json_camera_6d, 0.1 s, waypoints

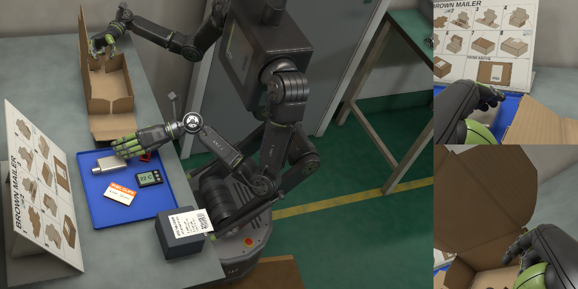R -408 -314 1858, 23 87 -43, -94 8 -33, 22, tips 23 22 124, 17 74 125, 6 44 67, -10 40 60, -21 40 54. L -291 -12 1665, -81 23 54, 49 -24 84, 96, tips 13 14 122, 21 -106 124, 3 -106 125, -13 -107 121, -28 -105 102. Base. Camera 2112, 19 -65 -73
{"right": {"position": [-0.408, -0.314, 1.858], "rotation": [0.254, -0.479, -0.840, -0.940, 0.083, -0.332], "gripper": 0.022, "thumb": [0.023, 0.022, 0.124], "index": [0.017, 0.074, 0.125], "middle": [0.006, 0.044, 0.067], "ring": [-0.010, 0.040, 0.060], "little": [-0.021, 0.040, 0.054]}, "left": {"position": [-0.291, -0.012, 1.665], "rotation": [-0.322, -0.943, -0.088, 0.489, -0.245, 0.837], "gripper": 0.096, "thumb": [0.013, 0.014, 0.122], "index": [0.021, -0.106, 0.124], "middle": [0.003, -0.106, 0.125], "ring": [-0.013, -0.107, 0.121], "little": [-0.028, -0.105, 0.102]}, "base": [0.000, 0.000, 0.000]}

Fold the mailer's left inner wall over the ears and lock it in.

{"right": {"position": [-0.408, -0.309, 1.864], "rotation": [0.244, -0.480, -0.843, -0.941, 0.091, -0.325], "gripper": 0.033, "thumb": [0.015, 0.014, 0.124], "index": [0.015, 0.079, 0.125], "middle": [0.006, 0.044, 0.069], "ring": [-0.010, 0.042, 0.061], "little": [-0.021, 0.041, 0.054]}, "left": {"position": [-0.297, -0.016, 1.665], "rotation": [-0.285, -0.955, -0.085, 0.540, -0.234, 0.808], "gripper": 0.096, "thumb": [0.015, 0.011, 0.124], "index": [0.022, -0.106, 0.124], "middle": [0.004, -0.106, 0.125], "ring": [-0.013, -0.107, 0.121], "little": [-0.028, -0.105, 0.102]}, "base": [0.000, 0.000, -0.001]}
